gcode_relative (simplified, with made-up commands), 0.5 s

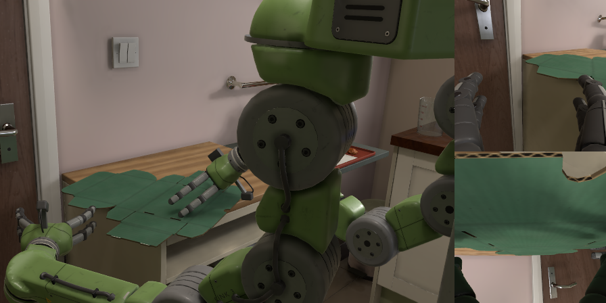R 627 -5 885, 60 41 -68, -56 83 0, 126, tips 18 -102 126, 18 102 129, -18 102 129, -18 -102 129. L 678 306 873, 90 -43 -4, -43 -90 0, 126, tips 18 74 147, 18 -74 147, -18 -74 147, -18 74 147. Base. Camera -285 562 1327, 77 -57 -29, -58 -81 5

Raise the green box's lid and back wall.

T1 M100 (thumb) 0.6 2.0 0.4
T1 M100 (index) 0.0 0.7 -1.3
T2 G91 G1 X59.7 Y-28.9 Z-30.8
